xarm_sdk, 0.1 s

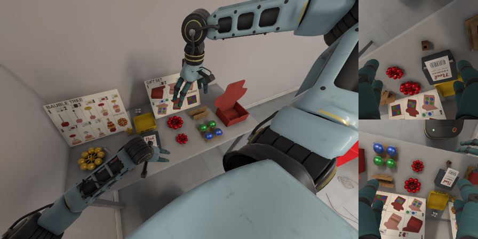R 393 -301 453, 0 0 -100, 0 100 0, 112, tips 19 -66 131, 19 66 131, -19 66 131, -19 -66 131. L 367 -77 199, 23 -21 -95, 68 73 0, 112, tips 19 66 131, 19 -66 131, -19 -66 131, -19 66 131. Base. Head -35 52. Camera 112 -44 769, 50 -36 -79, -58 -81 0
right.set_servo_cartesian([392.9, -300.8, 453.4, 180.0, -0.1, 180.0])
right.set_gripper_position(850)
right.move_thumb(18.6, -65.8, 131.2)
right.move_index(18.6, 65.7, 131.2)
right.move_middle(-18.6, 65.7, 131.2)
right.move_ring(-18.6, -65.7, 131.2)
left.set_servo_cartesian([367.3, -77.1, 199.3, -179.9, 18.1, 137.3])
left.set_gripper_position(850)
left.move_thumb(18.6, 66.0, 131.1)
left.move_index(18.6, -66.1, 131.0)
left.move_middle(-18.6, -66.1, 131.0)
left.move_ring(-18.6, 66.0, 131.1)
base.move(0.0, 0.0, 0.0)
head.move(-35.5, 51.7)

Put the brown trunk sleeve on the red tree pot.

right.set_servo_cartesian([394.8, -304.2, 452.0, 179.8, -0.2, 180.0])
left.set_servo_cartesian([368.8, -79.8, 198.5, -180.0, 17.9, 137.3])
left.move_thumb(18.6, 66.1, 131.0)
left.move_middle(-18.6, -66.1, 131.1)
left.move_ring(-18.6, 66.1, 131.0)
base.move(18.5, -35.4, 5.2)
